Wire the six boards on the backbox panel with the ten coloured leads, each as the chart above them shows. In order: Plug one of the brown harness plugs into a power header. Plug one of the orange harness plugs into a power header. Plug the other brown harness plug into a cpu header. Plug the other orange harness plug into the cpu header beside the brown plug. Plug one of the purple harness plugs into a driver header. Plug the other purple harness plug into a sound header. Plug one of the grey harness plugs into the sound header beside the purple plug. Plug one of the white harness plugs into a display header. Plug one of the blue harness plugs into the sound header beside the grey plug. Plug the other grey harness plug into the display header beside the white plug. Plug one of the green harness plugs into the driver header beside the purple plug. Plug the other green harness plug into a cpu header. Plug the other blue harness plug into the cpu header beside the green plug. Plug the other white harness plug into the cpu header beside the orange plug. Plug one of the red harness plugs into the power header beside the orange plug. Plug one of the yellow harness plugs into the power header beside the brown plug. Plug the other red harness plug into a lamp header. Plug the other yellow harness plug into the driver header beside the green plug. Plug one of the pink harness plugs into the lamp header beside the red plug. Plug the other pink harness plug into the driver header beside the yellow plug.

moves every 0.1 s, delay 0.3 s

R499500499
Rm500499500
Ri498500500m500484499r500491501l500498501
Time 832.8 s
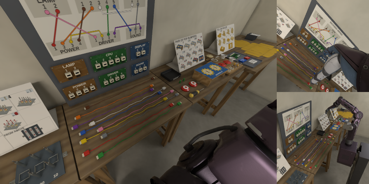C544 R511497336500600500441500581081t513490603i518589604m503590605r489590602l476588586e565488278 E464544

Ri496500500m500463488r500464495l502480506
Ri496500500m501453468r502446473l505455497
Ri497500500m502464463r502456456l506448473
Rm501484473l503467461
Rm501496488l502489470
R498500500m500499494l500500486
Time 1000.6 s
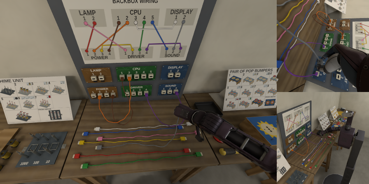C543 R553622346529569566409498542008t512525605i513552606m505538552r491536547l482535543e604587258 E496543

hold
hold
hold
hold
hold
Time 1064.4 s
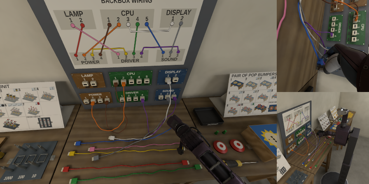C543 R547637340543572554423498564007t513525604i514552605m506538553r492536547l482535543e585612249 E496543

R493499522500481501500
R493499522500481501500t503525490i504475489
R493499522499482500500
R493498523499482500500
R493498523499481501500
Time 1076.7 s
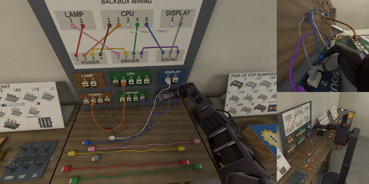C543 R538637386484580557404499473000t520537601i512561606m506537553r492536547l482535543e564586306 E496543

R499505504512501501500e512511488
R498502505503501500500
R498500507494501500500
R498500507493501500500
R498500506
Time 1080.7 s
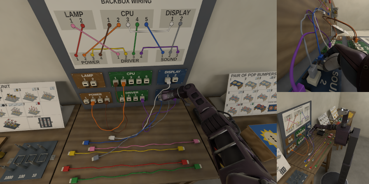C543 R538637387483576563404501473000t521537601i512561606m506537553r492536547l482535543e565587305 E496543

R498500503t498523486i509455477r500500501
R499499499500500500500t494508496i505470490m500499504r500500503l501499502
Rt493489503i502491498m500501506r500498507l500499504
R500499500t492483503i500500499m500499508r500499505l500499504e504497499
R501497498t491484502m500500506l500499503
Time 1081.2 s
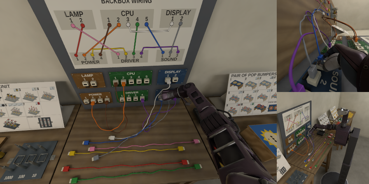C543 R538637386483576562404501472000t521536601i513560606m506537554r492536548l482535543e566587303 E496543

R502492495r500500502
R501487490t499496500i499500499l500500501
R501482486l500500501
R500482485t501500500i500499500r500500501l500500501
R499485487r500500501l500500501
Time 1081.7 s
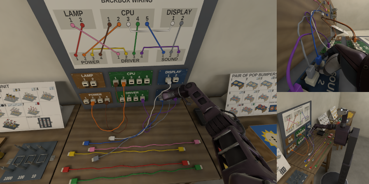C543 R539634384483576562404501473018t512518604i513561605m506537562r492534554l482533548e572587300 E496543

R499492492t500501500l500500501
R499497497
Rl501500501
hold
hold
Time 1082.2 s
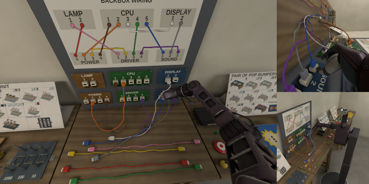C543 R539628379483576562404501473017t512518604i513560605m506537562r492534555l482533549e579586296 E496543

R498499494499502501500
R497498488497504503500
R496497480493507505500
R495496473491510507500
R494496469490511508500
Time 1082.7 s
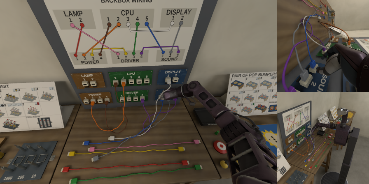C543 R538628377483577561403499475017t512519604i513560605m506537562r492534555l482533550e581587294 E496543

R494496468489512509500e522496478
R494497468488512509500
R494497468488512509500
R494497468488512509500
R493497469489512509500
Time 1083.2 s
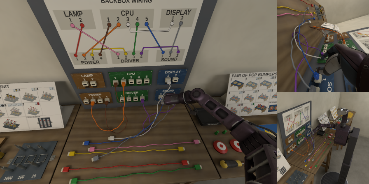C543 R536627359482587547402480501017t512519604i513560605m506537562r492534555l482533550e592586282 E496543

R489497472489512509500
R483496476488511509500
R475496483488511509500
R468497488488512509500
R463497491488512509500
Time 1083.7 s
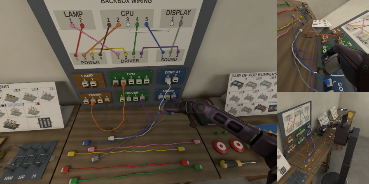C543 R529625345477592532410467527017t512519604i513560605m506537562r492534555l482533550e599583273 E496543

R461496491488512509500
R462496491488512509500
R462497491488512509500
R462496491489513509500
R462496491489513509500
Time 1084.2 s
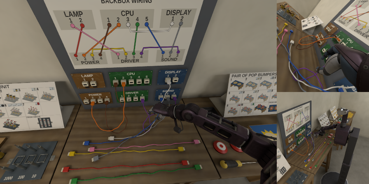C543 R512624340468593520423463551017t512519604i513560605m506537562r492534555l482533550e594588277 E496543

R464496492489512509500
R466497492489511508500
R474498494492509506500
R483499496495506504500
R491500497
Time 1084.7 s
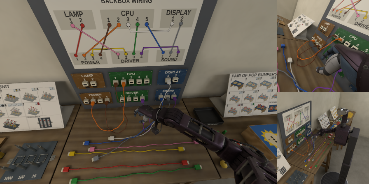C543 R493622335456590509443465574017t512519604i513560605m506537562r492534555l482533550e581603279 E496543

hold
hold
hold
hold
Re493510494
Re486518488
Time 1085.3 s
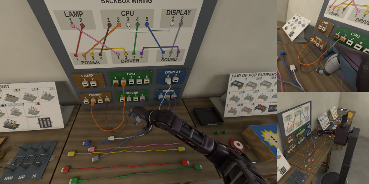C543 R488621334454588507448466578017t512519604i513560605m506537562r492534555l482533550e576607278 E496543

Re482520486
Re486514490
hold
hold
hold
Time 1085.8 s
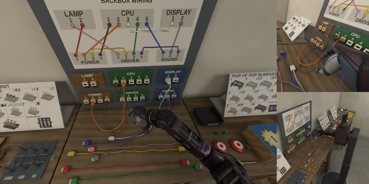C543 R488621334454588507448466578017t512519604i513560605m506537562r492534555l482533550e570614274 E496543

B500504503
B499514512
B498528523
B496542533
B495552541
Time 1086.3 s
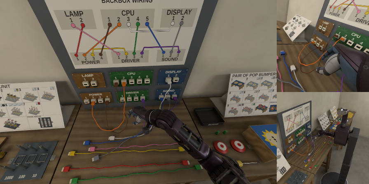C543 R487621334453588507448466578017t512519604i513560605m506537562r492534555l482533550e568614274 E495543

B495558547
B495560548
B494559547
B494554544
B495547538
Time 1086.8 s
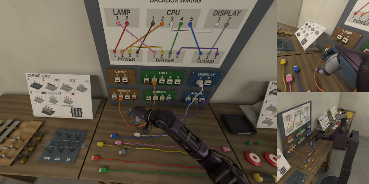C543 R488621334454588507448466578017t512519604i513560605m506537562r492534555l482533550e570614274 E496543

B497535528
B499521517
B500508507
hold
hold
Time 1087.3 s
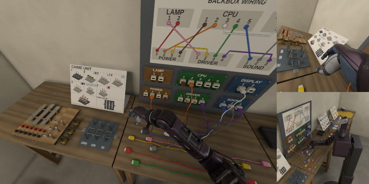C543 R489621334454589508448466578017t512519604i513560605m506537562r492534555l482533550e572614274 E496543

hold
hold
hold
hold
hold
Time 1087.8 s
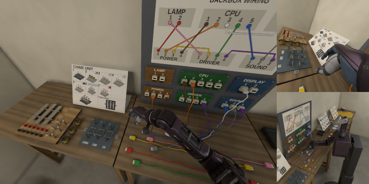C543 R488621334454588507448466578017t512519604i513560605m506537562r492534555l482533550e570614274 E496543

hold
hold
hold
E490500
E465500
E432500
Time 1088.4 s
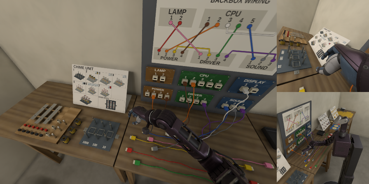C543 R488621334454588507448466578017t512519604i513560605m506537562r492534555l482533550e570614274 E496543

E406500
E395500
E405500
E434500
hold
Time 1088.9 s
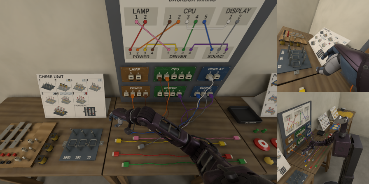C543 R454621325454588491424466556017t512519604i513560605m506537562r492534555l482533550e552614296 E476543

hold
hold
hold
hold
hold
